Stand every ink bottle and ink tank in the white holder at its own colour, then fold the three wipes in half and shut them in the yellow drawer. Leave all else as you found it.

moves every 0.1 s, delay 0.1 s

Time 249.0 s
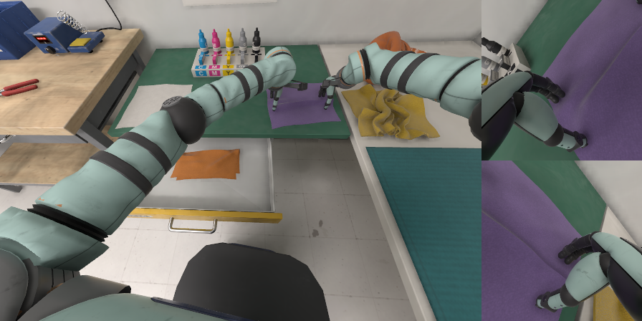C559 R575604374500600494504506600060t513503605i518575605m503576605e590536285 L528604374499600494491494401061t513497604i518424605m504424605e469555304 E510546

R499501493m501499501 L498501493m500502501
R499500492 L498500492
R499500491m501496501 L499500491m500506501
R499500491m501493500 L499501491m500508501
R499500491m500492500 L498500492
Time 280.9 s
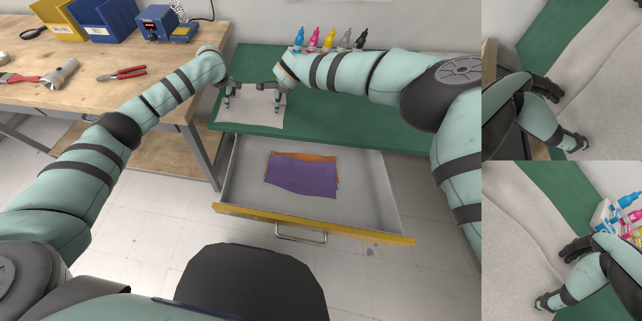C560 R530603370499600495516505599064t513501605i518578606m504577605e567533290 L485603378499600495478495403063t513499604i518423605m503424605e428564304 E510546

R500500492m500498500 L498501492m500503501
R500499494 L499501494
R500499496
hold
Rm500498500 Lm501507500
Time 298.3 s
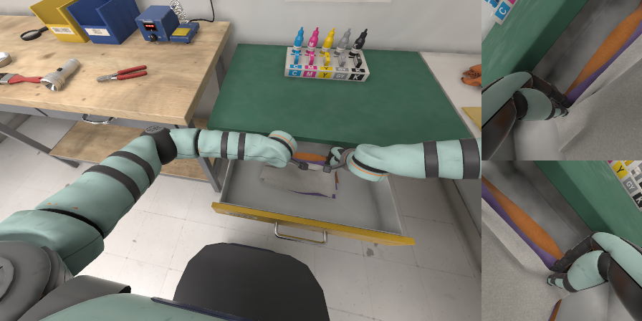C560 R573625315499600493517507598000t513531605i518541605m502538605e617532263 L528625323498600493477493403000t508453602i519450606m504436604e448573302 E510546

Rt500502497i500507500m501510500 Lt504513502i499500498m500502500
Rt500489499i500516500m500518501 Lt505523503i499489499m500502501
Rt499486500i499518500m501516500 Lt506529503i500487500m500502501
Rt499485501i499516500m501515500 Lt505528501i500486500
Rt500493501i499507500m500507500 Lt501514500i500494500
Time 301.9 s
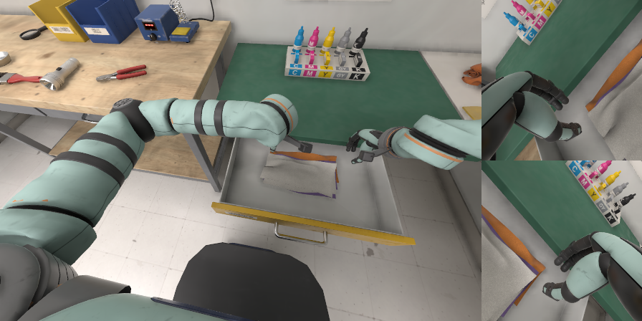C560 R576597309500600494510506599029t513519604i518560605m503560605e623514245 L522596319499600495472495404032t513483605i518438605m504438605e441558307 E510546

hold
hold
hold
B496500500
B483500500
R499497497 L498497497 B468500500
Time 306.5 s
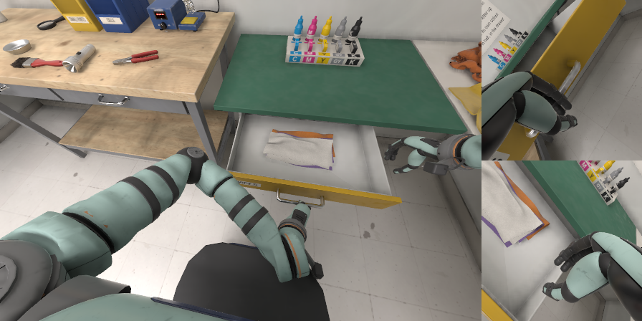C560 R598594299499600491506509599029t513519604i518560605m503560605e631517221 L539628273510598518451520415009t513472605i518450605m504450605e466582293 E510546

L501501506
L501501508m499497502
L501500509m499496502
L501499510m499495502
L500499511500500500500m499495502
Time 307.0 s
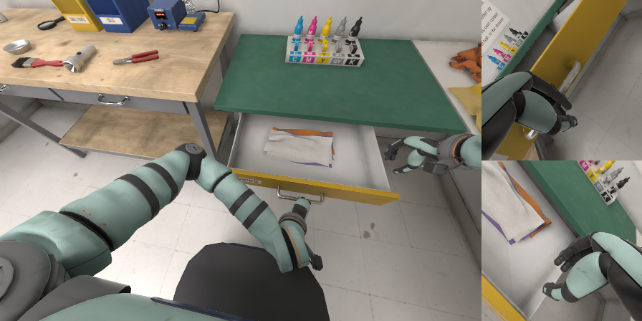C559 R598594300499600491506509599029t513519604i518560605m503560605e631517222 L540628277510598518450521416008t513472605i518450605m504452604e466580295 E510546

L501499512m499494502e499490507
L501499514e499488507
L502499517m500494502e497489507
L502499519m500494502e497489507
L503499521m500493502e497489507
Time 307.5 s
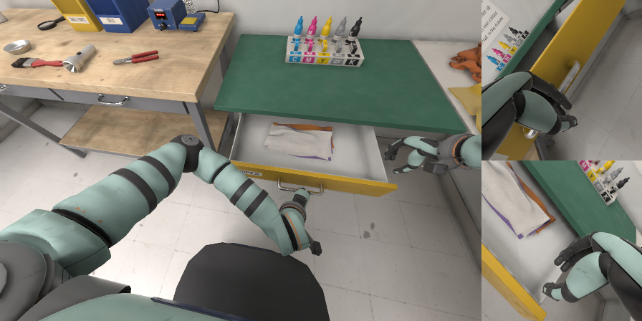C559 R598594300499600491506509599029t513519604i518560605m503560605e631517221 L542628285510598518450521416009t513472605i518450605m503451605e465576298 E510546

L504499522e497489506
L504499524e497488506
L504498525e497488506
L504498526e497489506
L504498527e497490505
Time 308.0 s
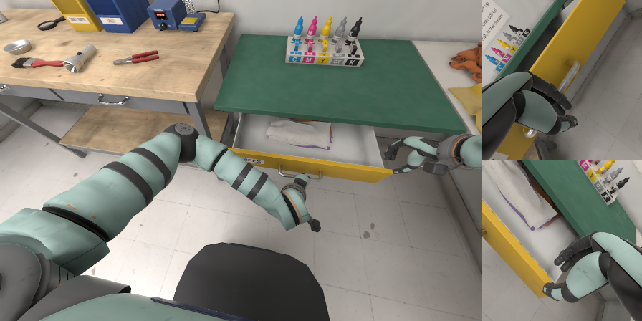C559 R598594300499600491506509599029t513519604i518560605m503560605e631517221 L544628297510598518450521416009t513472605i518450605m503450605e463570301 E510546

L504498527e498490505
L504498528e499491504
L504498528e499492503
L505498528e501492502
L505498527e502493502
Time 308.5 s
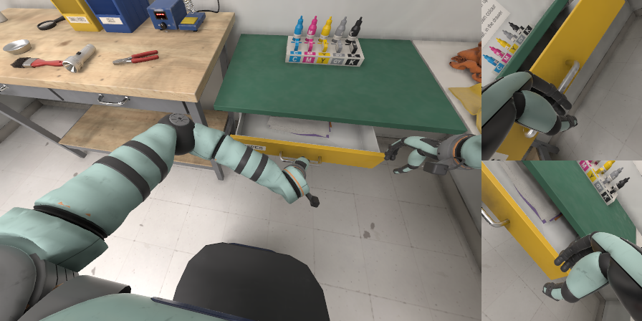C560 R598594300499600491506509599029t513519604i518560605m503560605e631517221 L546628312510598518450520416010t513472605i518450605m504450605e462565303 E510546

L504498526e502494502
L504498525e502495501
L503498525e503496500
L503498523e504496500
L503498521
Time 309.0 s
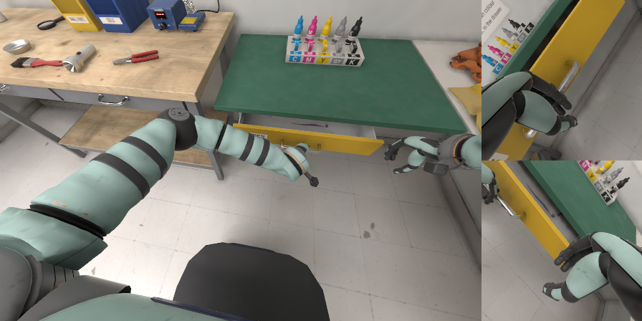C560 R598594299499600491506509599029t513519604i518560605m503560605e631517221 L549628326510598518450520416010t513472605i518450605m504449605e463561304 E510546

L503498520
L502498518
L502498515
L502498513
L501498510m499496501
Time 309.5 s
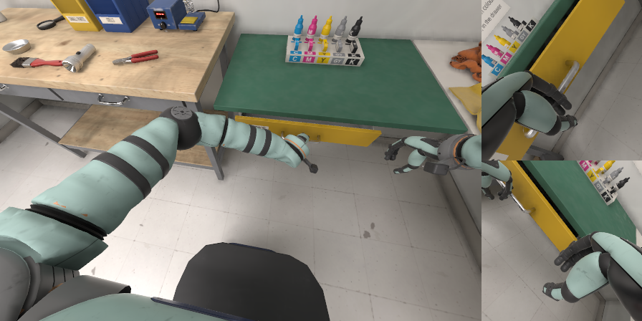C560 R598594299499600491506509599029t513519604i518560605m503560605e631517221 L551628335510598518450520416010t513472605i518450605m503449606e465560304 E510546

L500498505
hold
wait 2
L499498503
L499498505m500497500
L500499506
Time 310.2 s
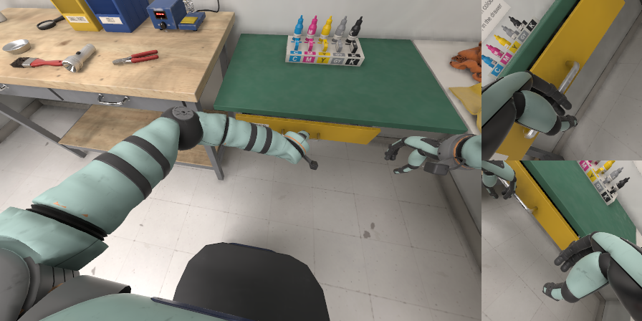C560 R598594299499600491506509599029t513519604i518560605m503560605e631517221 L551628337510598518450521416010t513472605i518450605m503449605e466560303 E510546

L500499506
L500499505
L500499505m500496502
L500498504m500500501
L500498504m500503500
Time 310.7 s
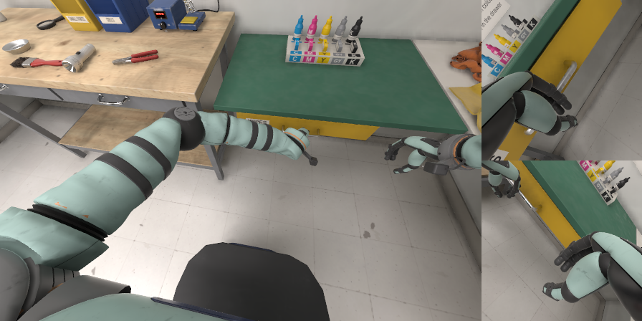C560 R598594299499600491506509599029t513519604i518560605m503560605e631517221 L552628340510598518450521416011t513472605i518450605m503446606e467560303 E510546

L500498504
L500498503e505498499
L499498503e504497499
L499498503
L499498503
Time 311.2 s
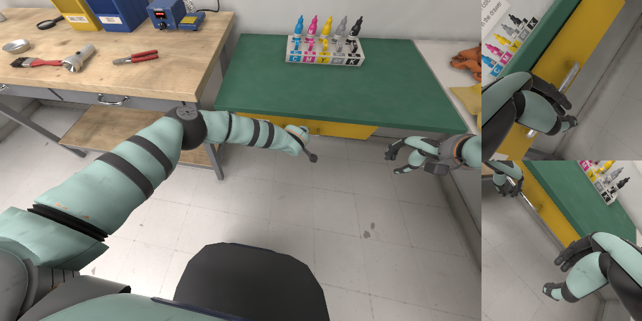C560 R598594299499600491506509599029t513519604i518560605m503560605e631517221 L552628343510598518450521416009t513472605i518450605m503450605e468559303 E510546

L499499503
L499499504
L499499504m500495501
L499499505m500493502
L499499505m500491503
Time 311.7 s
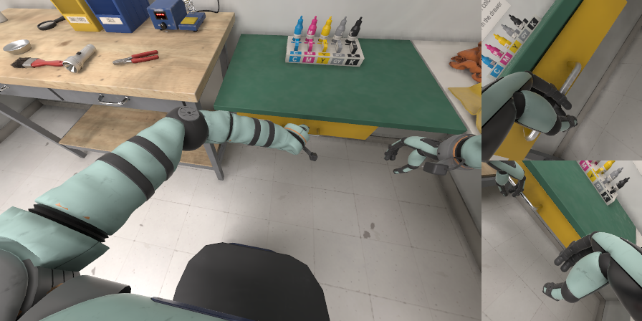C559 R598594299499600491506509599029t513519604i518560605m503560605e631517221 L553628345510598518450521416007t513472605i518450605m504456603e469560303 E510546

L499499506m500488504
L499499506m499485505
L498499499m499482506
Lm499480507
Lm499481506
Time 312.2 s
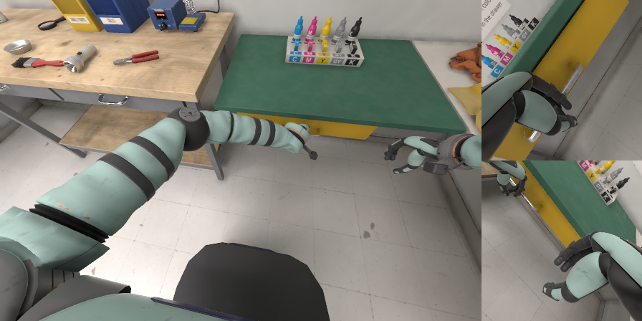C559 R598594300499600491506509599029t513519604i518560605m503560605e631517222 L553628345511598518450521416006t513472605i518450605m504456602e470560303 E510546

Lm499481506
Lm499480506
Lm499480505
Rt500495500i500505500m500505500 L498499499t500505500i500495500m499475504
Rt500489500i500511500m500511500 L496498490t500510500i500490500m499467501
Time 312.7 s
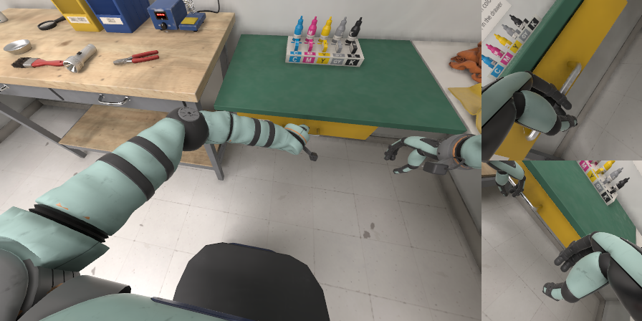C559 R598594300499600491506509599029t513519604i518560605m503560605e631517222 L553628345511598518450521416008t513472605i518450605m504453604e469560303 E510546

Rt500484500i500516500m500516500 L492495480t500515500i500485500m499467499
Rt500482500i500518500m500518500 L488491472t500518500i500482500m500464494
Rt500481500i500518500m500519500 L484486468498498501500t500519500i500482500m500482496e485492507
Rt500485499i500514499m500515500 L480479471496496502500t500520500i500481500m501494500e485486508
L477475475495496503500t500519498i500482499m501499502e484483508
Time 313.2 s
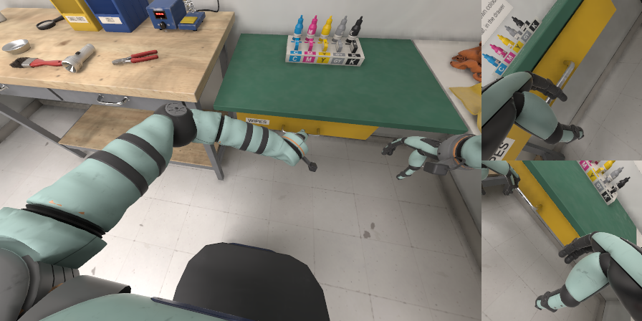C560 R598594299499600491506509599070t512499605i518581606m503580606e631517220 L548624332510598517452520415057t513491605i518430605m503411603e462558305 E510546

Ri500503499 L476474479495495503500t500514498i500487499e484482507
L476473481495494503500m500499501e485481506
L476472482495495503500e485479505
L475473482495495503500e485479504
L474474481495495502500e485479503
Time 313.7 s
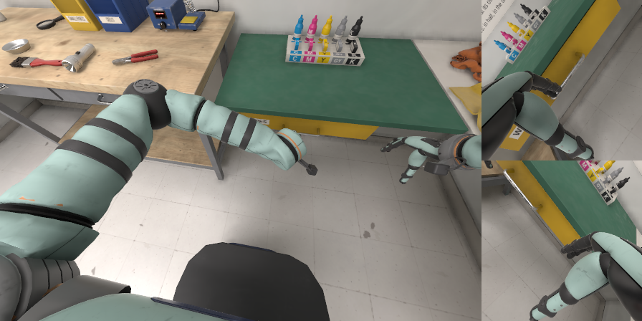C560 R598594299499600491506509599081t512490603i518587605m503589606e631517220 L536611321505599509459511409080t513510603i518411604m504410605e453548308 E510546

L474474481495495502500
L474474481495495502500
L477477483496496502500
L482482488497497502500
L489489493
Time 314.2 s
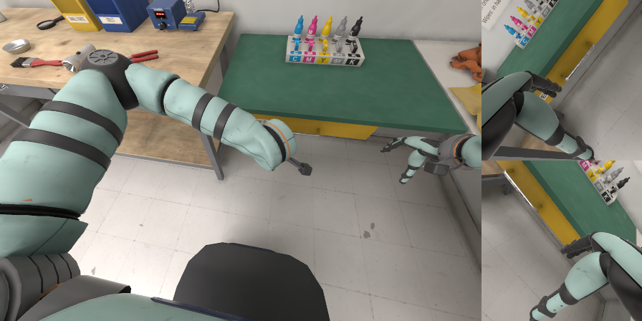C560 R598594299499600491506509599081t512490603i518586605m503589606e631517221 L522598311501600502467502406080t513510603i518411604m503410605e444536310 E510546

L495494497
hold
hold
hold
hold
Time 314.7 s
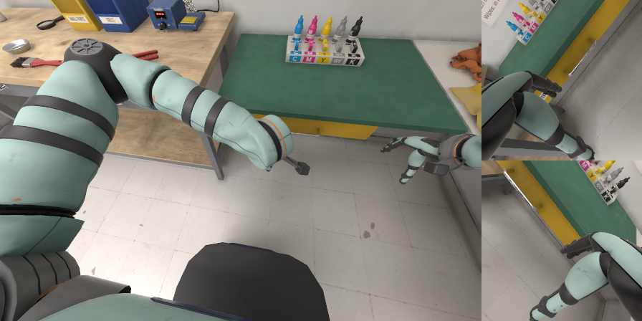C560 R598594299499600491506509599081t512490603i518586605m503589606e631517221 L520595309500600500468500405080t513510603i518411604m503410605e443533309 E510546

hold
hold
L499499499
hold
hold
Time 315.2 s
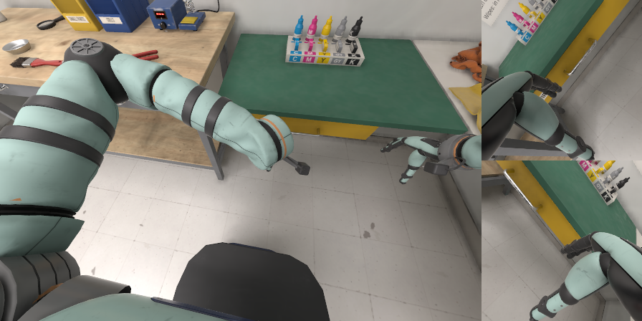C560 R598594299499600491506509599081t512490603i518586605m503589606e631517221 L520595309500600500468500405080t513510603i518411604m503410605e443533309 E510546

hold
hold
hold
L499499499
hold
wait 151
done
